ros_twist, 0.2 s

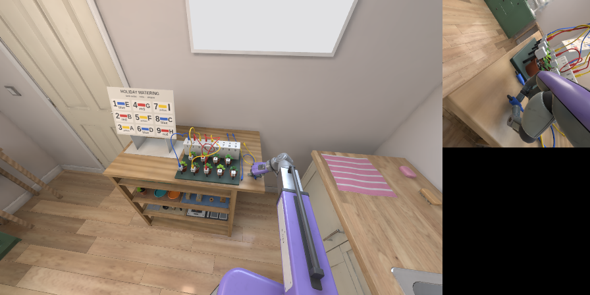R 641 179 914, 24 11 -96, -27 96 4, 0, tips 17 37 104, 19 58 103, 7 32 70, -8 29 64, -17 31 56. Base. Head 18 43. Camera 35 198 1686, 70 23 -68, 31 -95 0

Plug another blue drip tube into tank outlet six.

twist: {linear: {x: -0.001, y: -0.004, z: 0.002}, angular: {x: -0.01, y: 0.02, z: 0.04}}
gripper: {position: 0.000}
thumb: {thumb_x: -0.004, thumb_y: -0.044, thumb_z: 0.032}
index: {index_x: -0.012, index_y: 0.044, index_z: 0.033}
middle: {middle_x: 0.001, middle_y: 0.002, middle_z: -0.008}
ring: {ring_x: 0.001, ring_y: -0.002, ring_z: -0.005}
little: {little_x: 0.002, little_y: 0.004, little_z: -0.007}
cmd_vel: {linear: {x: 0.000, y: 0.000}, angular: {z: 0.00}}
head: {pan: 0.00, tilt: 0.00}
